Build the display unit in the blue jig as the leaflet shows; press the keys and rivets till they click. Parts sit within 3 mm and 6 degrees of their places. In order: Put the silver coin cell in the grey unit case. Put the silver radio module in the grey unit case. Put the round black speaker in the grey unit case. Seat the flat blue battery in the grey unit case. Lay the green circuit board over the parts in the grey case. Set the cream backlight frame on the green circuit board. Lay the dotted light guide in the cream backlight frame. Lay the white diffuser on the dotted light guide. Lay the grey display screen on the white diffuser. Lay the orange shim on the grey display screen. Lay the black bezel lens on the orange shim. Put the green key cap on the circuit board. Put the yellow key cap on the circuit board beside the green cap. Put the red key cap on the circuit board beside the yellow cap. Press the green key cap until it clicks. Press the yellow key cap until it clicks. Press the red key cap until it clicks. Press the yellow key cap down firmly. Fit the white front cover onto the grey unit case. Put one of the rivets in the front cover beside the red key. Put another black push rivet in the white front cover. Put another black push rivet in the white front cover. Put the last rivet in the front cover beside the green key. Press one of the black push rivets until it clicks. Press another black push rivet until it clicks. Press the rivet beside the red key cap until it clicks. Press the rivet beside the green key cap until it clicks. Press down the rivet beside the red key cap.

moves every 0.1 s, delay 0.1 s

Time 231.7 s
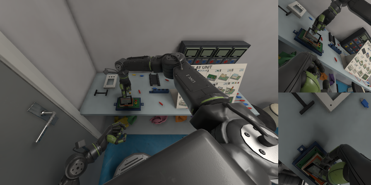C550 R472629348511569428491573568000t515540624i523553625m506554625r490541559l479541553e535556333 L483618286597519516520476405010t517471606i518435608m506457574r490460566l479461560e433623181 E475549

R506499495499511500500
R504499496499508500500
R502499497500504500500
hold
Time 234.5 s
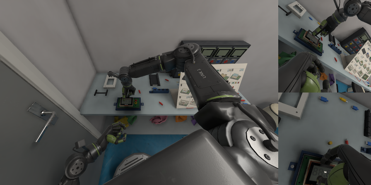C550 R473633348480589459529545584030t514525624i524569625m507569625r490540566l478539559e546547334 L483618286597519516520476405010t517471606i518435608m506457574r490460566l479461560e433623181 E475549

R500501499506506499500
R500500499506505500500
R500500499504504500500
hold
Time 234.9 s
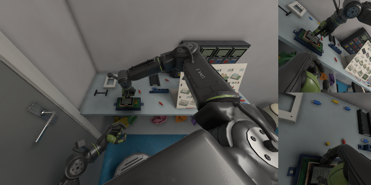C549 R473633348477592469537537585031t514524624i524570625m507569625r490540566l478539559e545547334 L483618286597519516520476405010t517471606i518435608m506457574r490460566l479461560e433623181 E475549

R500499499500500500500m499501501
Rm499502501
hold
Rm500502501
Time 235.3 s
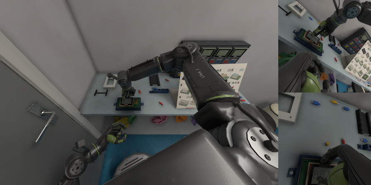C550 R473633348477592469538537585031t514524624i524570625m506570625r490540566l478539559e544547334 L483618286597519516520476405010t517471606i518435608m506457574r490460566l479461560e433623181 E475549

R500500498
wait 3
R501500501
R501501503m501502500
R500502504m501503501
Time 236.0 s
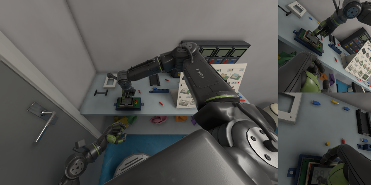C549 R473633349477592469538537585031t514524624i524570625m506569625r490540566l478539559e544547334 L483618286597519516520476405010t517471606i518435608m506457574r490460566l479461560e433623182 E475549

R500502504
R500502500m501505502
R500501496m501506502
R500501495m500507502
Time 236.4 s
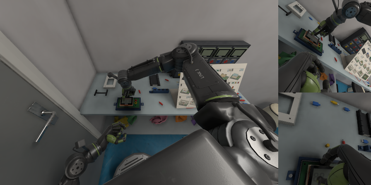C549 R473634350477592470538537585030t514524624i524570625m507568624r490540566l478539559e544547335 L483618286597519516520476405010t517471606i518435608m506457574r490460566l479461560e433623182 E475549

R500502495
R501501498m500506502
R501498502m500506503
R501490503m500506503
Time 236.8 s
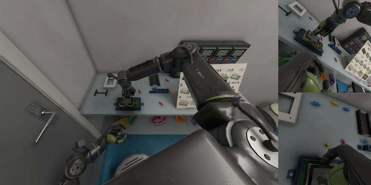C549 R473633350477592470538537585031t514524624i524570625m507570624r490540566l478539559e544547335 L483618286597519516520476405010t517471606i518435608m506457574r490460566l479461560e433623182 E475549

R501481503e504487499
R500476503m500498499 Le500499500
R500477501m500496498
R500485501
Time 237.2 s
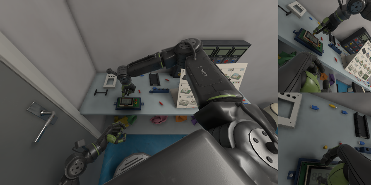C550 R473626351477592469538537585033t514524624i524570625m507574626r490540566l478539559e546541334 L483618286597519516520476405010t517471606i518435608m506457574r490460566l479461560e433623181 E475549

Rm500498499
hold
R500499499
R500500499
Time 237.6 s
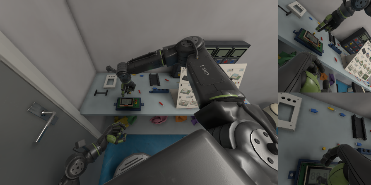C550 R473624351477592469538538585032t514524624i524570625m507571625r490540566l478539559e546541334 L483618286597519516520476405010t517471606i518435608m506457574r490460566l479461560e433623181 E475549

R500507499
R500515500
R500518500
R501517498
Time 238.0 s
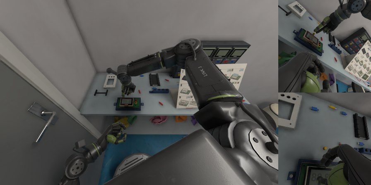C550 R473630352477592469537538585032t514524624i524570625m507571625r490540566l478539559e545545334 L483618286597519516520476405010t517471606i518435608m506457574r490460566l479461560e433623181 E475549

R501512496
R500508495
R500504493
R500501493
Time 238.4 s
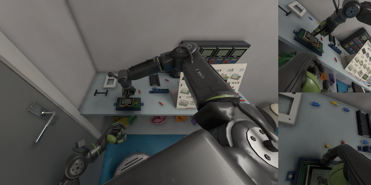C550 R473634350477592469537538585032t514524624i524570625m507571625r490540566l478539559e544547334 L483618286597519516520476405010t517471606i518435608m506457574r490460566l479461560e433623181 E475549

R500498497
R500495501
R500487503m499499500
R500480504
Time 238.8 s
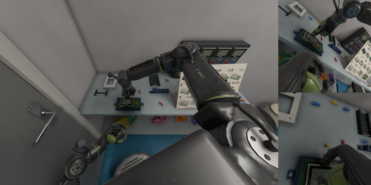C550 R473632350477592469537538585032t514524624i524570625m506571625r490540566l478539559e545546334 L483618286597519516520476405010t517471606i518435608m506457574r490460566l479461560e433623181 E475549

R501477503m500499500
R501479501
R500487500
hold
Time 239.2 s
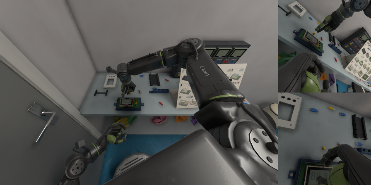C549 R473624351477592469538537585032t514524624i524570625m506570625r490540566l478539559e547542334 L483618286597519516520476405010t517471606i518435608m506457574r490460566l479461560e433623181 E475549

R500499499
hold
R500497499t501503500i500496500m500496500
R500487499e501491499
R501476500500499500500t501500500i500501500m499500500e503485498
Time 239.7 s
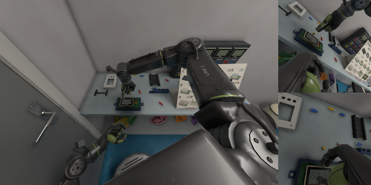C550 R473623351477592469538538585029t515525624i524569625m506568625r490540566l478539559e547541334 L483618286597519516520476405010t517471606i518435608m506457574r490460566l479461560e433623181 E475549

R503467503502494500500t500504500i500499500m500499500r500500499l501501499e509482497
R505463506504488500500t500501500r500500501l501500500e514481496
R506465508506484500500t500502500m500498500r500500499
R507471508506482500500t500503499i500497499m500497499r500500497l500500498
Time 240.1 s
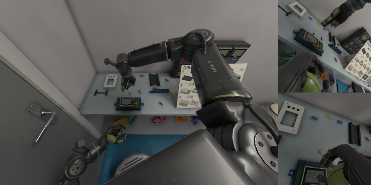C550 R474611353480593470530535589025t515527624i524568625m506567625r490540565l479539559e550534333 L483618286597519516520476405010t517471606i518435608m506457574r490460566l479461560e433623181 E475549

R507473509506482500500t500501500i500499500m500499500r501500500l500501500
R507474509506483500500t500504500i500498500m500498500r500500499l500501499
R507474509506483500500t500503500r500501498l500501498
R507474508506482500500t500498501i500501501m500501501r499500501l500499501
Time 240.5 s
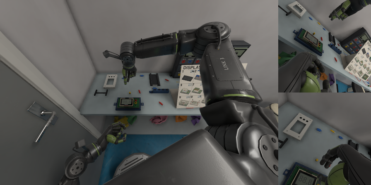C550 R478597358488596475501525597020t515530624i524565625m506565625r490540564l479540558e559529330 L483618286597519516520476405010t517471606i518435608m506457574r490460566l479461560e433623181 E475549

R507473508506482500500i500501500r500500502l500500501
R508473508506482500500i500501500m500502500r500500502l500499502e516491494
R508474508506482500500r500500501
R507474508507483500500
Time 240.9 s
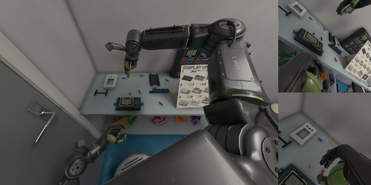C550 R481586363495598481474517595023t515528625i524566625m506566625r490540565l478539559e567526328 L483618286597519516520476405010t517471606i518435608m506457574r490460566l479461560e433623181 E475549

R507474508506483500500
R508473508506482500500
R507474508506482500500
R507474508506483500500
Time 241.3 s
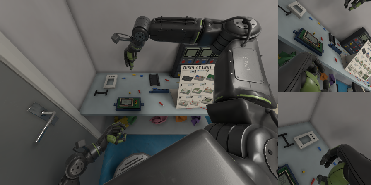C550 R485575367498599490449508586024t515527625i524566625m506566625r490540566l478539559e572526326 L483618286597519516520476405010t517471606i518435608m506457574r490460566l479461560e432623181 E475549

R508475508506483500500
R507476507506484500500
R505481506505487500500
R503486503503491500500e503497497
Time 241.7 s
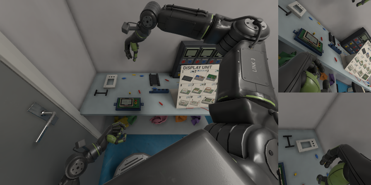C550 R488565371500600498430501571024t515527625i524566625m506566625r490540566l478539559e576526325 L483618286597519516520476405010t517471606i518435608m506457574r490460566l479461560e432623181 E475549

R502492501502495500500
hold
hold
hold
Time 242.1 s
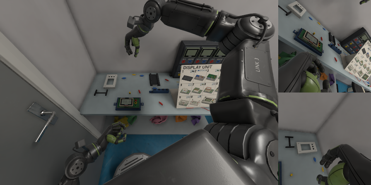C550 R489562372500600500425500566024t515527625i524566625m506566625r490540566l478539559e576525324 L483618286597519516520476405010t517471606i518435608m506457574r490460566l479461560e432623181 E475549

hold
hold
R499499498
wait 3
B500498499
R499498499 B500494497
B500488494
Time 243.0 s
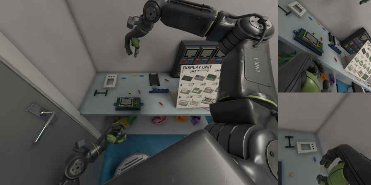C549 R489562372500600500425500566024t515527625i524566625m506566625r490540566l478539559e577525324 L483618286597519516520476405010t517471606i518435608m506457574r490460566l479461560e433623182 E475549

B499481490
B499473486
B499467483
B498462481
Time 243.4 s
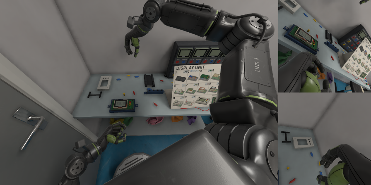C549 R489562372500600500425500567024t515527625i524566625m506566625r490540566l478539559e574525324 L484618286597519516520476405010t517471606i518435608m506457574r490460566l479461560e432623181 E475549

B498458478
B498453476
B498448473
B497444471
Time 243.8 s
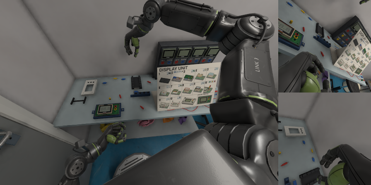C549 R489562372500600500425500567024t515527625i524566625m506566625r490540566l478539559e577525324 L483618286597519516520476405010t517471606i518435608m506457574r490460566l479461560e433623182 E475549

B497442470
B497440469
B496439468
B496438468
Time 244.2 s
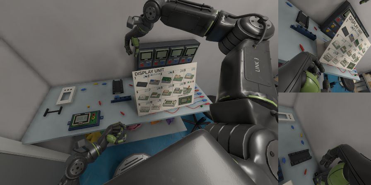C550 R488562372500600500425500567024t515527625i524566625m506566625r490540566l478539559e571525323 L483618286597519516520476405010t517471606i518435608m506457574r490460566l479461560e430623179 E475549

B497438468
B497438468
B496439468
B497440469
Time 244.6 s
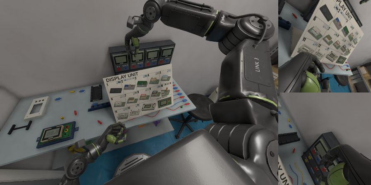C550 R488562372500600500425500567024t515527625i524566625m506566625r490540566l478539559e572525323 L483618286597519516520476405010t517471606i518435608m506457574r490460566l479461560e430623179 E475549

B497443471
B497447473
B497451475
B498455477
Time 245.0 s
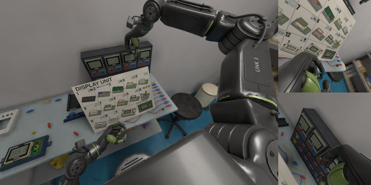C550 R488562372500600500425500567024t515527625i524566625m506566625r490540566l478539559e575525324 L483618286597519516520476405010t517471606i518435608m506457574r490460566l479461560e432623181 E475549

B499461479
B499466482
B499472486
B499478489
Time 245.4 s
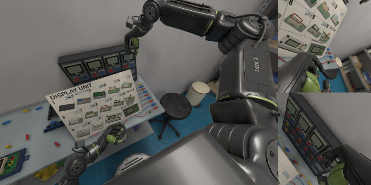C550 R488562372500600500425500566024t515527625i524566625m506566625r490540566l478539559e575525324 L483618286597519516520476405010t517471606i518435608m506457574r490460566l479461560e431623181 E475549

B499484491
B500491495
hold
hold
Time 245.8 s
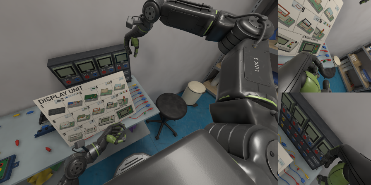C550 R488562372500600500425500566024t515527625i524566625m506566625r490540566l478539559e574525324 L482618286597519516520476405010t517471606i518435608m506457574r490460566l479461560e431623181 E475549

hold
hold
hold
hold
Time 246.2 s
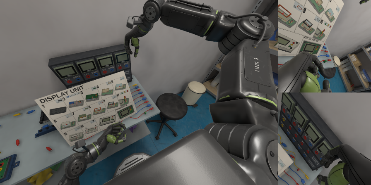C549 R488562372500600500425500566024t515527625i524566625m506566625r490540566l478539559e576525324 L483618286597519516520476405010t517471606i518435608m506457574r490460566l479461560e433623181 E475549

hold
hold
hold
Lt500501502i500499501m500500501
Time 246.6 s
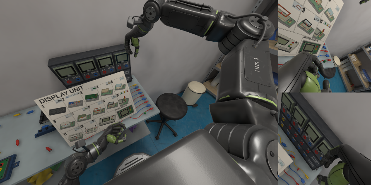C550 R488562372500600500425500567024t515527625i524566625m506566625r490540566l478539559e576525324 L483618286597519516520476405010t517471606i518435608m506457574r490460566l479461560e432623181 E475549

Lt501509511i498488513m499501513
Lt500524517i502473518m498485536
Lt498534515i506463513m498453548
Lt498531506i504475504m499439536
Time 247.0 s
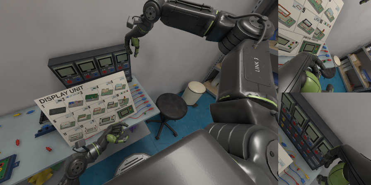C550 R488562372500600500425500567024t515527625i524566625m506566625r490540566l478539559e576525324 L483618286597519516520476405052t517492624i518408626m504444610r490460566l479461560e432623181 E475549

Lt499517500i505486498m502451515
Lt499508498
Lt499504499m502492499
hold
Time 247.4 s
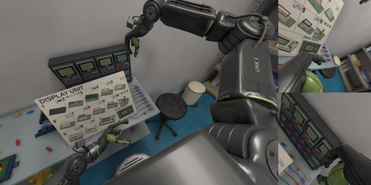C550 R488562372500600500425500567024t515527625i524566625m506566625r490540566l478539559e576525324 L483618286597519516520476405096t516510624i523395624m506395625r490460566l479461560e432623181 E475549

hold
L502500502501501504500t500487501i500513501m500509500
L505500506501502508500t500488501i500517501m500513500
L508500511501503512500t500486501i500515501m500512500
L510501514502504515500t500488500i500513500m500512500
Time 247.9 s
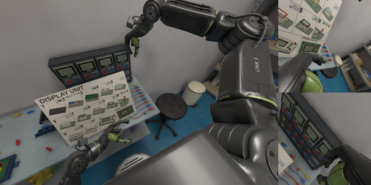C549 R488562372500600500425500567024t515527625i524566625m506566625r490540566l478539559e576525324 L485619288595527514520478404080t515501624i523408625m506404625r490460566l479461560e433625187 E475549

L510502515502505517500t500487500i500513500m500512500
L510502515502505517500t500488500i500512500m500512500
L511502514502504517500t500489500i500512500m500512500e496504536
L511502514502504518500t500490500i500512500m500512500e489501539
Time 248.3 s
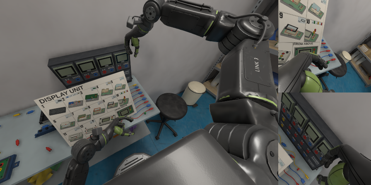C550 R488562372500600500425500567024t515527625i524566625m506566625r490540566l478539559e576525324 L488620294588547509518485403055t515488624i523422625m506416625r490460566l479461560e434628198 E475549

L511502515502505518500t500491500i500505500m500512500e488498541
L511502515502505517500t500491500i500505500m500510500e489495542
L511502514502505517500t500497500m500505500e490493543
L511502514502505517500t500496500m500503500e492491543
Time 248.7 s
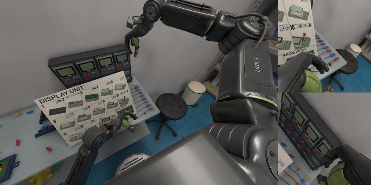C550 R488562372500600500425500566024t515527625i524566625m506566625r490540566l478539559e576525324 L493623302570571504514493401030t515476625i523432625m506432625r490460566l479461560e428626220 E475549

L512502515502504517500e500491541
L512502514502504517500t500493498i500503499m500504499r500500497l500500498
L512502514502505518500t500498500i500501500m500501500r499500500l501500500
L512503514502505518500i500499500r500500501
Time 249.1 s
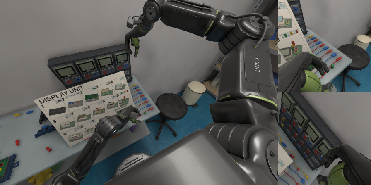C550 R488562372500600500425500567024t515527625i524566625m506566625r490540566l478539559e576525324 L498625309549587502508498400022t515471624i523435625m506435625r490460565l479461559e430622237 E475549

L512503514502505517500t500502501l500500501
L513503514502505517500i500499500m500499500e509483534
L513503514503505517500e505478537
L512504515503504517500e505476536
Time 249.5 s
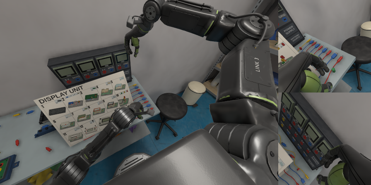C550 R488562372500600500425500567024t515527625i524566625m506566625r490540566l478539559e576525324 L502627315527596502501502400024t515473625i523433625m506434625r490460566l479461560e434617248 E475549

L513506515502504516500e509474535
L513507515502504515500e511474531
L511511513501503510500e508480522
L508514511e504486514
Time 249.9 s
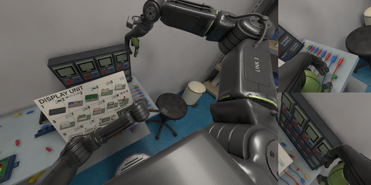C550 R488562372500600500425500567024t515527625i524566625m506566625r490540566l478539559e576525324 L508631323500600504493504400024t515473625i523433625m506434625r490460566l479461560e438604265 E475549

L503509506500500501500e501493507
hold
hold
hold
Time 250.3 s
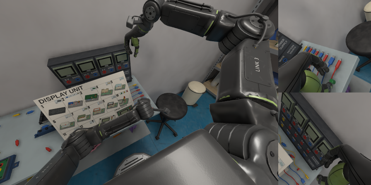C550 R488562372500600500425500567024t515527625i524566625m506566625r490540566l478539559e575525323 L509634325498600504493504400024t515473625i523433625m506434625r490460566l479461560e439602267 E475549

L499507498e496498501
L499515497e493496502
L498516497501500499500e494499500
L499513498
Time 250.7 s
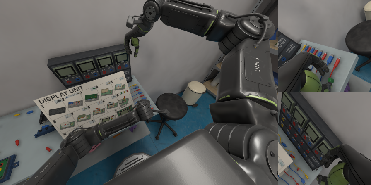C550 R488562372500600500425500566024t515527625i524566625m506566625r490540566l478539559e575525324 L509639325498600504493504400024t515473625i523433625m506434625r490460566l479461560e436602267 E475549

L499510498
L499507498
L499504498
hold
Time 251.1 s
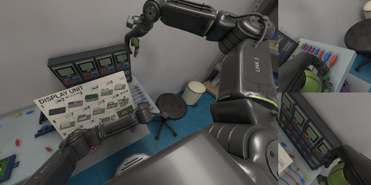C550 R488562372500600500425500567024t515527625i524566625m506566625r490540566l478539559e576525324 L509642325499600505493505400024t515472624i523433625m506434625r490460566l479461560e436603266 E475549

hold
L499499499
L499496499t500495500i500504500m500505500
L500495499
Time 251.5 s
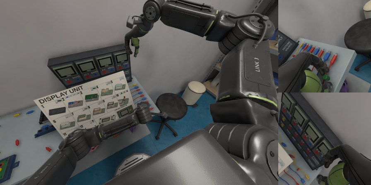C550 R488562372500600500425500567024t515527625i524566625m506566625r490540566l478539559e576525324 L508642325499600505493504400024t515472624i523434625m506434625r490460566l479461560e436603266 E475549

Lt500495500i500504500
Lt500496500i500504500m500505500
Lt500496500i500504500m500505500
Lt500496500i500504500m500505500
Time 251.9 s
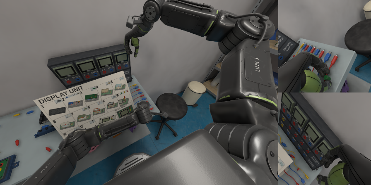C550 R488562372500600500425500567024t515527625i524566625m506566625r490540566l478539559e576525324 L508641325499600505493505400012t515466624i523439625m506440625r490460566l479461560e436603266 E475549

Lt500495500i500504500m500505500
Lt500501500i500504500m500499500
Li500505500m500499499
Li500505500
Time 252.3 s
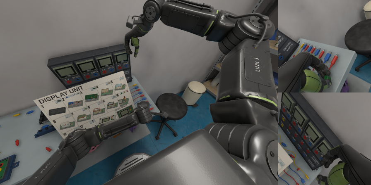C550 R488562372500600500425500566024t515527625i524566625m506566625r490540566l478539559e576525324 L508641325499600505493505400009t515466625i524444625m506441626r490460566l479461560e436603266 E475549

Li500505500
Lt500494498i500501499m500502499r500500499
Lt501490497i499501499m500503499r500500497l500500498
Lt501492498
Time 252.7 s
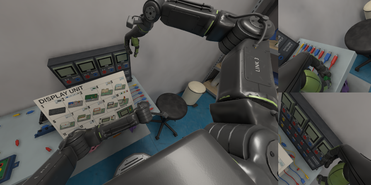C550 R488562372500600500425500567024t515527625i524566625m506566625r490540566l478539559e576525324 L508641325499600505493505400006t515464624i524446625m507442625r490460565l479461559e436603266 E475549

Li499502499m500504499r500500497l501500497
Li499503498r500500497
Lt500493498i499504498m499505498l501499498
L499496499r500500497l500500498
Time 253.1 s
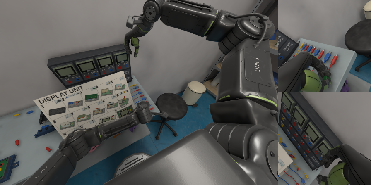C550 R488562372500600500425500567024t515527625i524566625m506566625r490540566l478539559e576525324 L508641325499600505493505400005t515464624i523446625m507442625r491460562l479460556e436603266 E475549

L499492499i500503499l500500498
L500487499r499500497l500500498e498489509
L500483499e496483513
L499482499r500499498l500499498e497486511
